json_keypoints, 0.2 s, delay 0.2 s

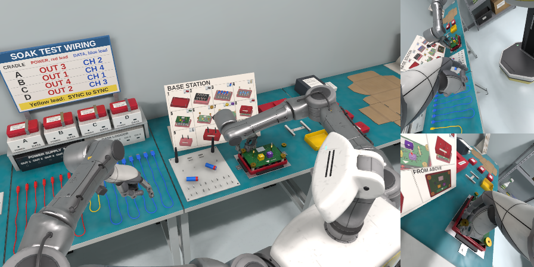R 640 -234 56, 0 0 -100, -9 -100 0, 19, tips 15 32 135, 25 66 136, 6 68 135, -11 44 71. L 513 322 231, 0 14 -99, -7 99 14, 0, tips 27 -85 102, 31 -119 131, 6 -44 70, -11 -41 63. Base. Camera -113 455 998, 65 -40 -65, -54 -84 -1
{"right": {"points": [640.8, -234.4, 175.7, 642.3, -214.9, 55.7, 638.7, -253.7, 55.7], "thumb": [15.5, 32.2, 134.5], "index": [25.5, 66.3, 135.8], "middle": [6.5, 68.3, 135.0], "ring": [-11.0, 43.6, 71.3]}, "left": {"points": [512.3, 304.7, 350.2, 511.9, 331.8, 232.9, 513.2, 312.1, 230.0], "thumb": [27.2, -85.3, 102.3], "index": [31.2, -118.8, 130.9], "middle": [5.6, -43.6, 70.3], "ring": [-10.6, -41.1, 63.3]}, "base": [0.0, 0.0, 0.000]}

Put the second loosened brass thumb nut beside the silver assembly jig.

{"right": {"points": [640.7, -234.1, 174.2, 641.7, -215.9, 54.2, 638.6, -252.7, 54.2], "thumb": [15.5, 31.2, 134.5], "index": [25.9, 64.5, 135.0], "middle": [6.5, 64.5, 135.5], "ring": [-11.0, 43.6, 71.4]}, "left": {"points": [511.8, 305.0, 349.4, 511.3, 332.1, 232.0, 512.6, 312.4, 229.2], "thumb": [27.3, -85.5, 102.6], "index": [31.2, -119.0, 130.9], "middle": [6.3, -43.3, 69.6], "ring": [-10.5, -40.2, 64.1]}, "base": [0.0, 0.1, 0.000]}
